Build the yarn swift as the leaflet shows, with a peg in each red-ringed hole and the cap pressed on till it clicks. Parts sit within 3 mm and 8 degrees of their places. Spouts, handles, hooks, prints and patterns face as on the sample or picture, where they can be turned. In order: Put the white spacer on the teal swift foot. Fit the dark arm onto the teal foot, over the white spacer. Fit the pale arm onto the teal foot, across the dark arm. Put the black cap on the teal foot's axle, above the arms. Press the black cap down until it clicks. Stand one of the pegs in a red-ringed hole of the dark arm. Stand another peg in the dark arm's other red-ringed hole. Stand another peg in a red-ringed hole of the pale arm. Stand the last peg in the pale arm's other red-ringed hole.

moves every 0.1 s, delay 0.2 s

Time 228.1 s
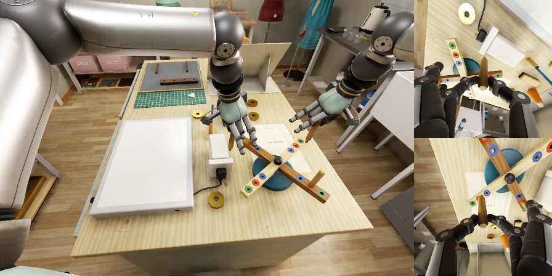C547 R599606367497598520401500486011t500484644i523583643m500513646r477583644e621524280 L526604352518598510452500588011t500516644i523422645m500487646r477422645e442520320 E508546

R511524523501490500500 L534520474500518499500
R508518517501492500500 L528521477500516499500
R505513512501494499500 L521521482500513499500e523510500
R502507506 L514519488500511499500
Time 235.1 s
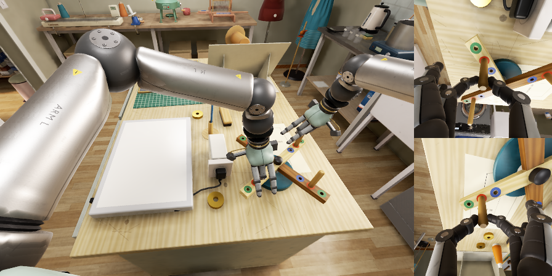C547 R601629379491598519406498466011t500484643i523583643m500513646r477583644e612537292 L547630332522598500492502600011t500516644i523422645m500487646r477422645e460534323 E508546

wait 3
Rt500515494i500499500m500475488r500503498 Lt500485494m500525488
Rt500499500i500499500m500499500r500501500 Lt500500499m500501500
Ri500501500m500501500 Lt500501500m500499500
Ri500501500
Rt500500499 L499500499t500500499
Rt500499500i500501499m500500499 Lt500501500m500500499
Rt500494500i500505497m500506500r500505497 Lt500505500i500498499m500496500r500498499
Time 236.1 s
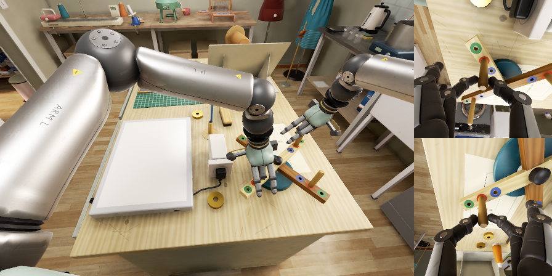C547 R601629379491598519406498466016t500482644i523583643m500516647r477583644e612537292 L547630332522598500491502600016t500518644i523422645m500484646r477422645e460534323 E508546

Rt500489501i500511493m500510500r500511493 Lt500510501i500488494m500490500r500488494
Ri500512492r500509494 Li500486492r500486492
Rt500495501i500511492m500504500r500511492 Lt500505500i500486492m500494500r500483490
Rt500499500i500510492r500506495 Lt500501500i500487491r500486490
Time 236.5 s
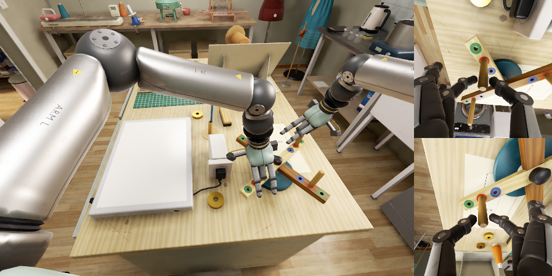C547 R601629379491598519406498466025t500478644i523587641m500521646r477588641e612537292 L547630332522598500491502600024t500522644i523418643m500481646r477419643e460534323 E508546

Li500490492r500490493
R499492499t500501500i500505496r500504497 L499492499r500494495
R499480499 L499480499i500496496
R499468499r500506495 L497468497i500496496
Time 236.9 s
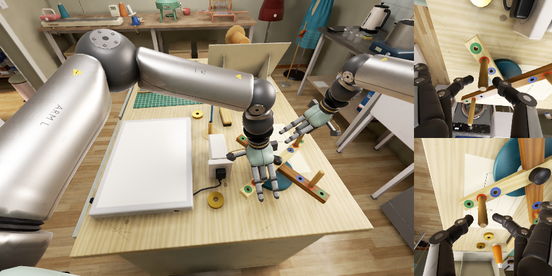C547 R601629379491598519406498466034t500473645i523600632m500525646r477595636e612537292 L547630332522598500491502600034t500527644i523401633m500475646r477401632e460534323 E508546

R501461500 L495461495i500496496
R505461505r500504496 L490461491e491475493
R512467511 L484467486e485478494
R516474514 L481474485
